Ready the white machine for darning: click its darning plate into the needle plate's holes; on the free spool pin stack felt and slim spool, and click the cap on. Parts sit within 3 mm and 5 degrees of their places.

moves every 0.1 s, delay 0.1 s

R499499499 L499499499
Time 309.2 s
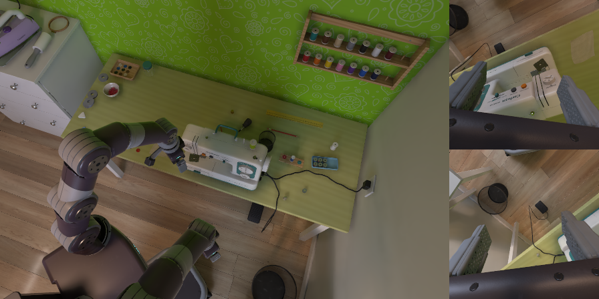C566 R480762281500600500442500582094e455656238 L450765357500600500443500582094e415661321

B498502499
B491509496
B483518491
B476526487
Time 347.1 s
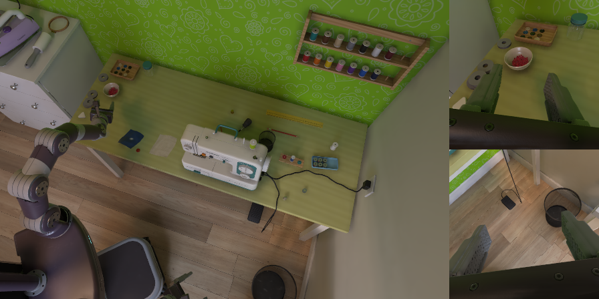C566 R470817249559571539555500417094e404715225 L350823459490541590596526499056e345743367

B531486519
B537484522
B543481525
B548479529
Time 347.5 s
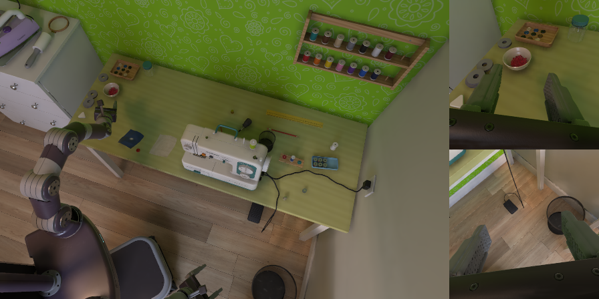C566 R485817257557571542560500420094e420715230 L354823460485541590596527504056e354743368

B552477532
B556475533
B559474535
B562474537
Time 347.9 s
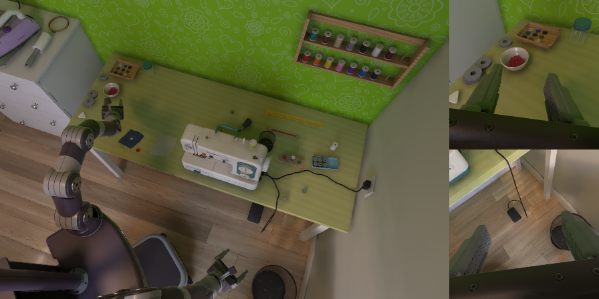C566 R510817273553571547567500426094e448715239 L360823462476541588595527513056e368743370

B564473537
B564472537
B563473538
B562473538
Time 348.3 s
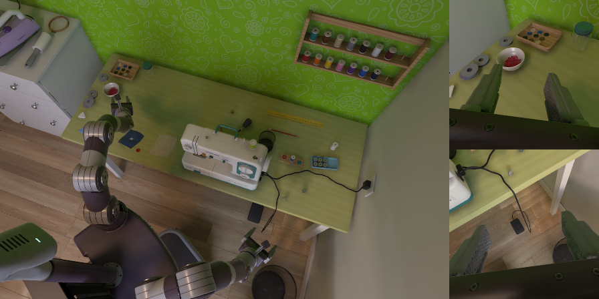C566 R538817295547571553575500434094e480715254 L368823465466541585593527524056e386743376

B561474536
B558475534
B555476532
B551478530
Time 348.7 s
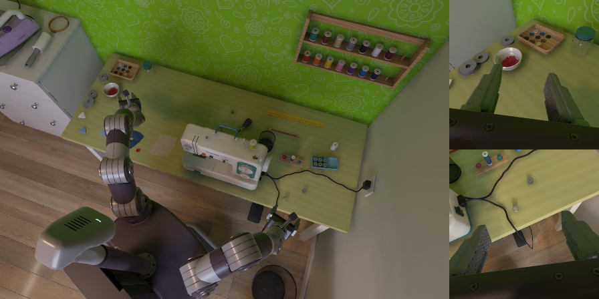C566 R562817319540571558582500443094e509715272 L374823470457541580590527534056e402743382

B546480527
B540482524
B534484521
B528487517
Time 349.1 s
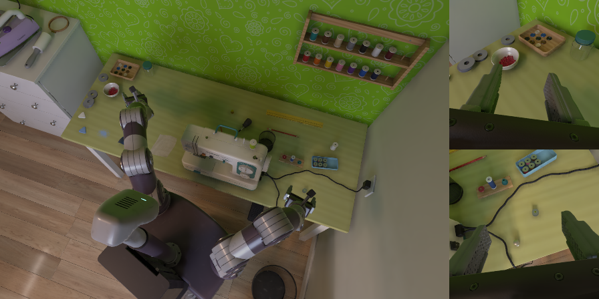C566 R579817340535571561587500450094e530715288 L379823473450541576587527542056e414743389

B521491513
B514494508
L498499499 B507497504
hold
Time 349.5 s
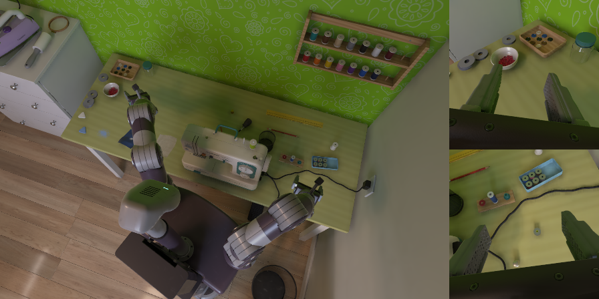C566 R586817350533571563589500454094e539715296 L381823475447541574585527546056e419743392

hold
hold
hold
hold
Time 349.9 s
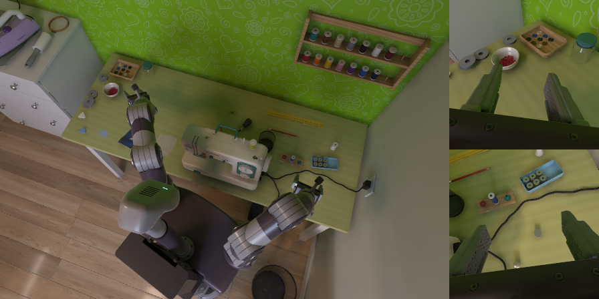C566 R586817350533571563589500454094e540715297 L380823475447541574585527546056e420743392

hold
hold
R497505506500498500460
R494512516500496500460
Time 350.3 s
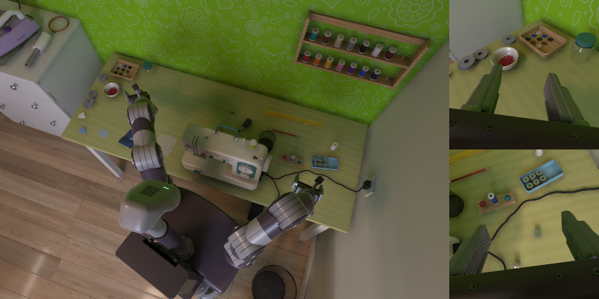C566 R586817350533571563589500454094e540715297 L380823475447541574585527546056e420743392

R491519526500494500460
R488525533500492500465
R486527537501491500500
R486528538501491500500
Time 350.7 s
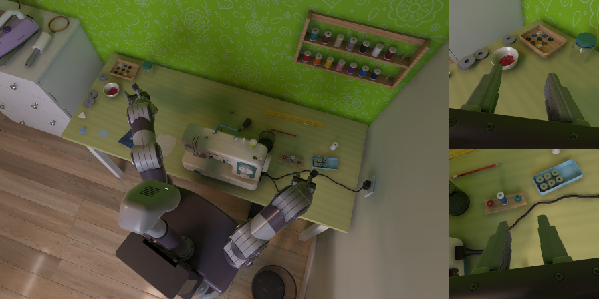C566 R583826362527571565593500462026e544722305 L380823475447541574585527546056e420743392

R485528538501491500500
R485528538501491500500
R486527537501491500500
R487525534501491500500
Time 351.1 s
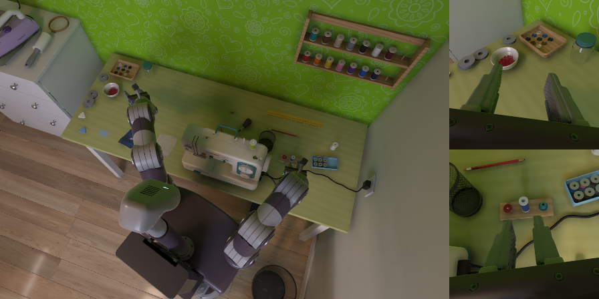C566 R576839380517571568597500476026e547734319 L380823475447541574585527546056e420743392

R490519526501493500500
R493513516500496500500
R497505507500498500500
R500500502
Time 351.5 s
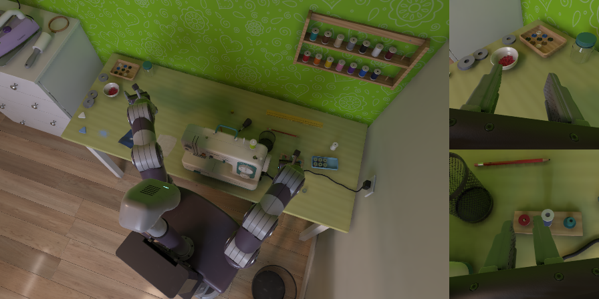C566 R572848392510571570599500486026e548744328 L380823475447541574585527546056e420743392

hold
R500499499
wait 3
R501499498
hold
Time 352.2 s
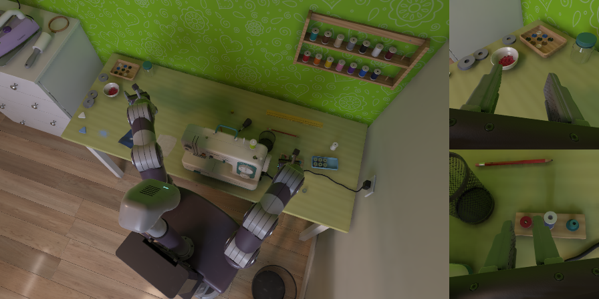C566 R572848393510571570599500486026e548745328 L380823475447541574585527546056e420743392

hold
hold
R501505504
R501511509
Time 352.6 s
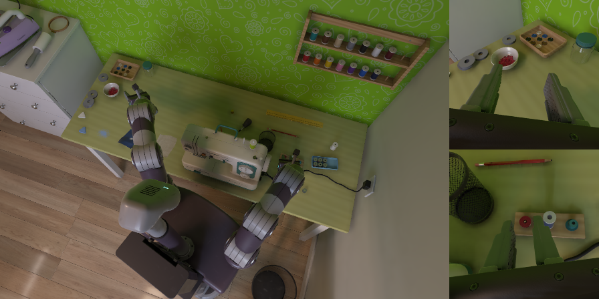C566 R572849393510571570599500486026e548745328 L380823475447541574585527546056e420743392

R501516513
R501518514
R502515510
R502511507
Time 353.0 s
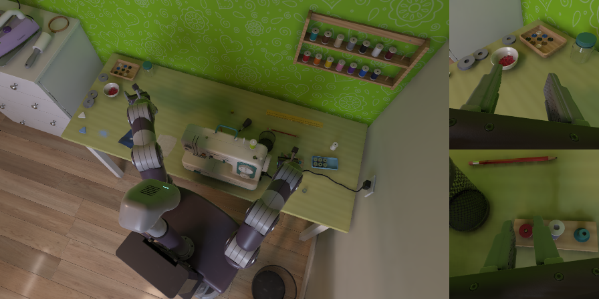C566 R572856399509571570599500487026e549752333 L380823475447541574585527546056e420743392

R501508504
R500506502
R500503500
hold
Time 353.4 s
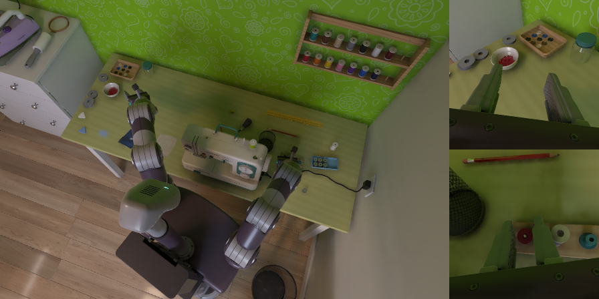C566 R573860401510571570599500486026e549757335 L380823475447541574585527546056e420743392

hold
R500499499501500500497
hold
R500499499500500500497
hold
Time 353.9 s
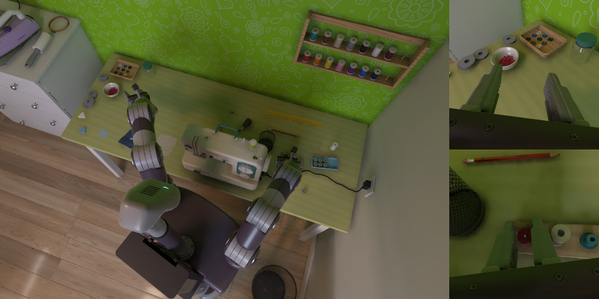C566 R573860401510570570599500486023e550757335 L380823475447541574585527546056e420743392

R500499499500500500497
hold
R501499498500500500497
hold
R500499499500500500497
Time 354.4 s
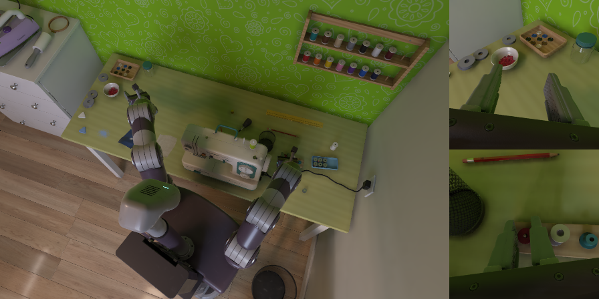C566 R573860401510571570599500486020e550757335 L380823475447541574585527546056e420743392

hold
hold
R500490498
R500480497
R500468495501500500500
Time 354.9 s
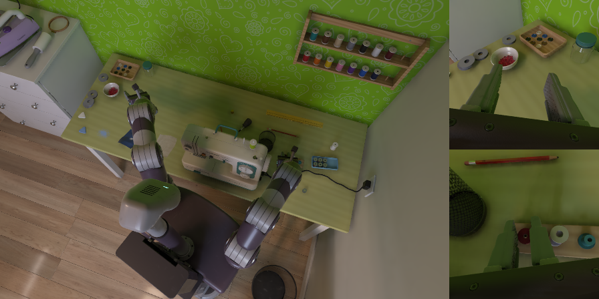C566 R573857401510571570599500486020e549755334 L380823475447541574585527546056e420743392

R501458493
R502451493501500500500
R504448495502500500500
R506447495503500500500
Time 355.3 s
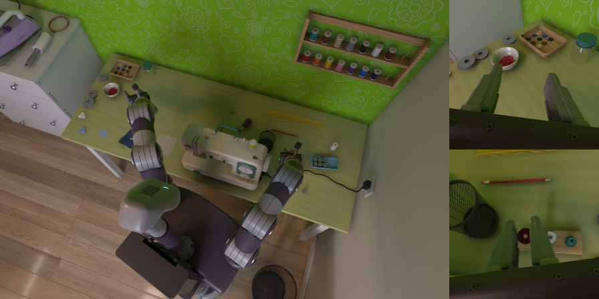C566 R573838398510569571599500486020e546741329 L380823475447541574585527546056e419743392

R506446495503500500500
R504446496503499500500
R501446497503499500500
R496447499503500500500
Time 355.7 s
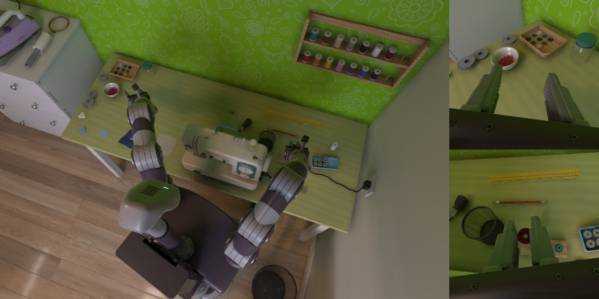C566 R575815396511566574599500486020e542725319 L380823475447541574585527546056e420743392

R490448501503500500500
R483449504503500500500
R478451505502500500500
R475454506502499500500
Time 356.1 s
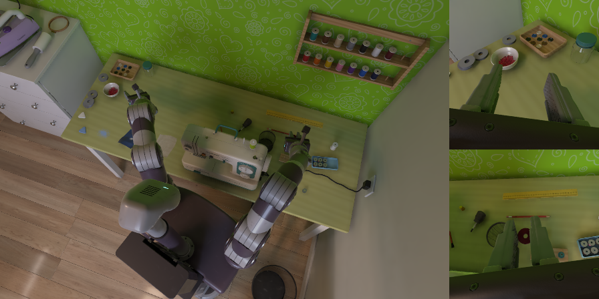C566 R570792398511563577599499486020e533713311 L380823475447541574585527546056e420743392

R475459507503499500500
R480468505
R486478503
R493488501501500501500
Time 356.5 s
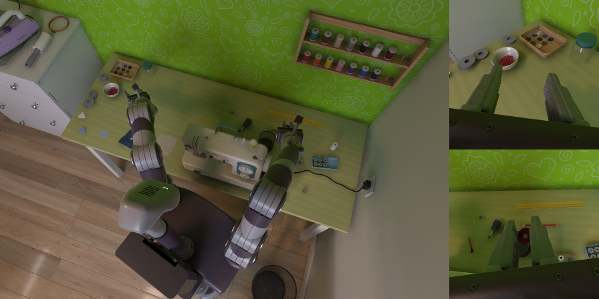C566 R560776400512560579599499486020e525705304 L380823475447541574585527546056e420743392

hold
hold
hold
R502498503501503500500
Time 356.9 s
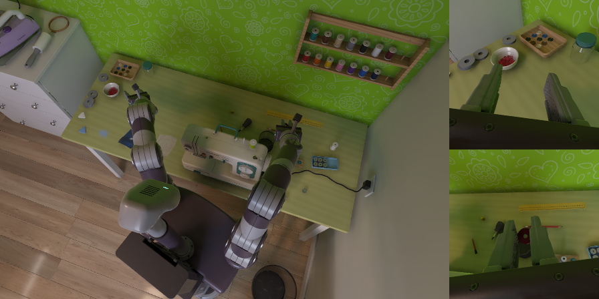C566 R559775401511560579599500486020e523704303 L380823475447541574585527546056e420743392

R505496508501507500500
R507493514502511499500
R507491517503515499500
R506492517503517500500
